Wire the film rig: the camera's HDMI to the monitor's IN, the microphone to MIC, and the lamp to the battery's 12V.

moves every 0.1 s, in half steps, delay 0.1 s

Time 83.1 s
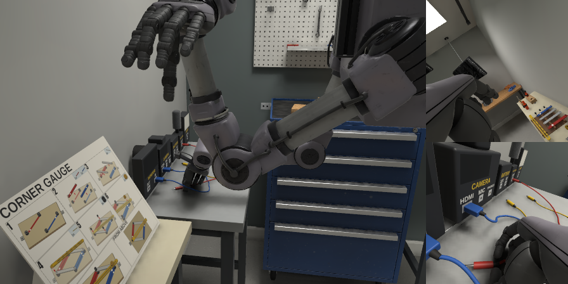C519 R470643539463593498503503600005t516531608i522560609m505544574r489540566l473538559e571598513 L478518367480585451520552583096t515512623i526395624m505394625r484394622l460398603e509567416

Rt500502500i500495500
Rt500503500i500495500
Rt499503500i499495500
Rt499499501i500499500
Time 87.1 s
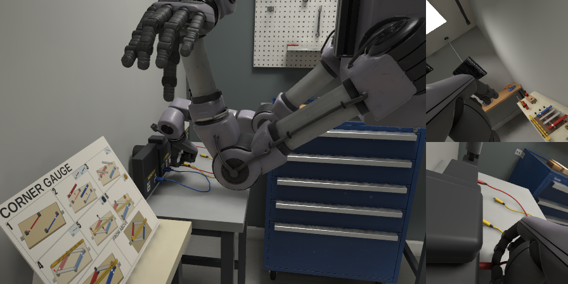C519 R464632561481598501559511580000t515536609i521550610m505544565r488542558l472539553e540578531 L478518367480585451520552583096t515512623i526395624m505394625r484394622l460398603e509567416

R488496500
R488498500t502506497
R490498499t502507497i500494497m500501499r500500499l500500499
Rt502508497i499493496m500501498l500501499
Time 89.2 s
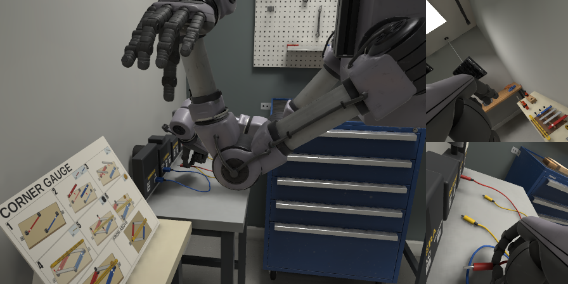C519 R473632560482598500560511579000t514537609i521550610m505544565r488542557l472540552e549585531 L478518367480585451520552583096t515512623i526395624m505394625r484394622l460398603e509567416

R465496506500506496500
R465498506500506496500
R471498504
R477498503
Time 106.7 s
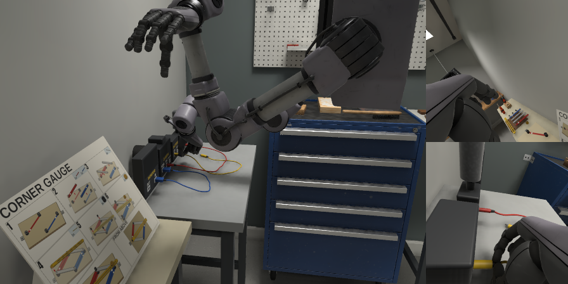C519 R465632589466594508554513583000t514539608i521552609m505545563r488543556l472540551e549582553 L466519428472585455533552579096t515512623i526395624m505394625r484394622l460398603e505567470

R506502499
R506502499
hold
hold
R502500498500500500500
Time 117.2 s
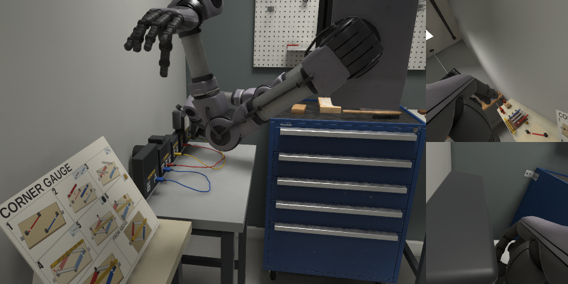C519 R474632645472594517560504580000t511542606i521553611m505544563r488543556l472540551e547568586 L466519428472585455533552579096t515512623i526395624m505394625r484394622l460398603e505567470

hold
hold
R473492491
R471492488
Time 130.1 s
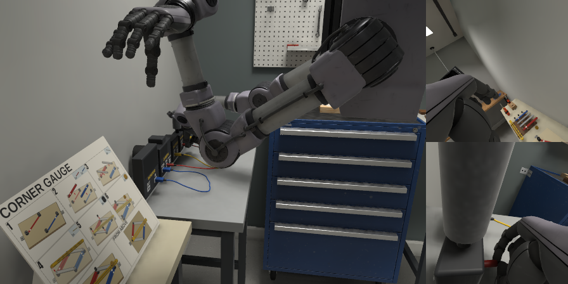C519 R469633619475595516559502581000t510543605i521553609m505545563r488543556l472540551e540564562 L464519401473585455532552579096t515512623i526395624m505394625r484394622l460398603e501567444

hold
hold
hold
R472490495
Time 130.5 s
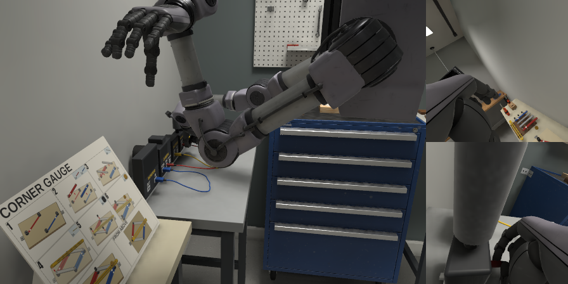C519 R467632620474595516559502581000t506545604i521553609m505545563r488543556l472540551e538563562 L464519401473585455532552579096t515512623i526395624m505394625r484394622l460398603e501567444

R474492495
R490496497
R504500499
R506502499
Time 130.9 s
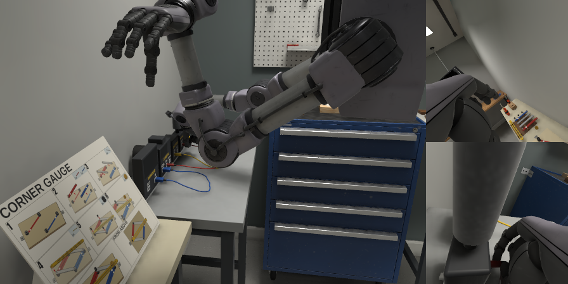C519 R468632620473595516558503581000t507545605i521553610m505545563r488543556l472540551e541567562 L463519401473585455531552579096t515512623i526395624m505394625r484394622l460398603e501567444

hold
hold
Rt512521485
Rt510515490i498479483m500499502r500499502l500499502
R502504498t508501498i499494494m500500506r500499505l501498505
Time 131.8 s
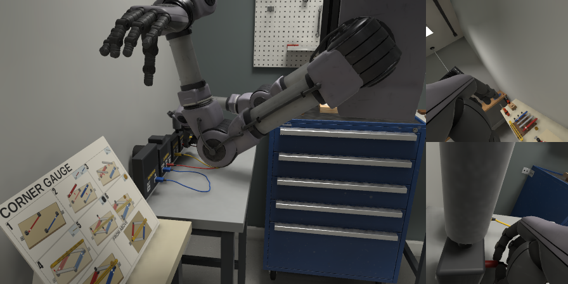C519 R469633619473595515558503582001t513535607i522559609m505543573r489540564l473538558e543568562 L463518401473585455531552579096t515512623i526395624m505394625r484394622l460398603e501567444

Rt503498501i500501500
R502496500t500499500r500500501
R508486499t499497499i500503500
R518474498t499494500i501507500
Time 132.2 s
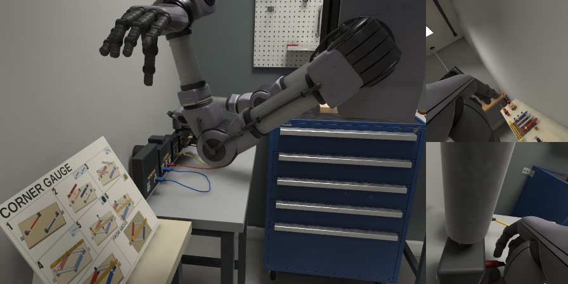C519 R469632619473595515558503582007t516531609i522561609m505543574r489540566l473538559e544570562 L463518401473585455531552579096t515512623i526395624m505394625r484394622l460398603e501567444

R537462495t499491501i501510500
R551452492t500489500i501511500
R562450492t500489501i501511502
R560454489t500489506i501511507
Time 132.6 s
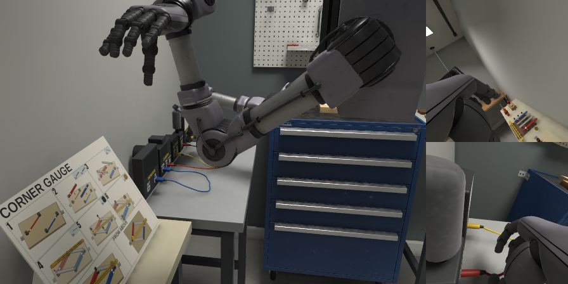C519 R477623618473595515557503582024t515520609i523573610m505544574r489540566l473538559e557579564 L463518401473585455531552579096t515512623i526395624m505394625r484394622l460398603e501567444

R548462490t500489510i501508509
R533476494t500489513i501510513
R516488498t500491509i500506509
R504496500t500495505i500506505
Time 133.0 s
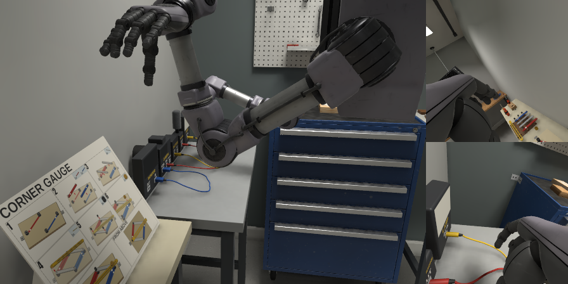C519 R487616616473595516557503582045t515505622i524588623m505544574r489540566l473538559e564582566 L463518401473585455531552579096t515512623i526395624m505394625r484394622l460398603e501567444

Ri500502501
R500500500
hold
hold
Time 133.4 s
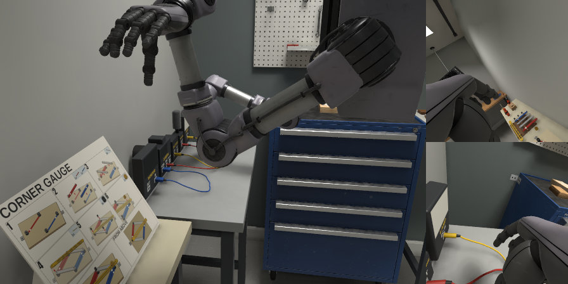C519 R487616616473595515558503582050t515502625i524591626m505544574r489540566l473538559e564582566 L463518401473585455531552579096t515512623i526395624m505394625r484394622l460398603e501567444

hold
hold
hold
hold
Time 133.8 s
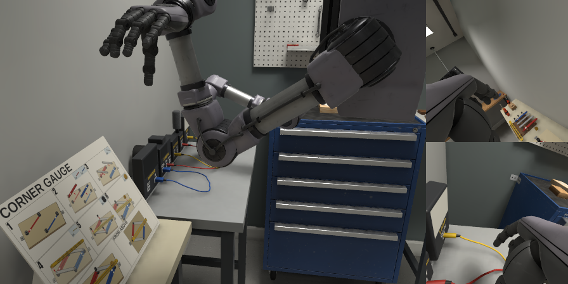C519 R487616616473595515558503582050t515502624i524591626m505544574r489540566l473538559e564582566 L463518401473585455531552579096t515512623i526395624m505394625r484394622l460398603e501567444

hold
hold
hold
hold
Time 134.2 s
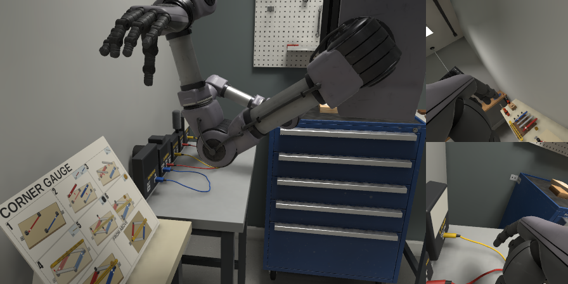C519 R487616616473595515558503582050t515502624i524591626m505544574r489540566l473538559e564582566 L463518401473585455531552579096t515512623i526395624m505394625r484394622l460398603e501567444

done
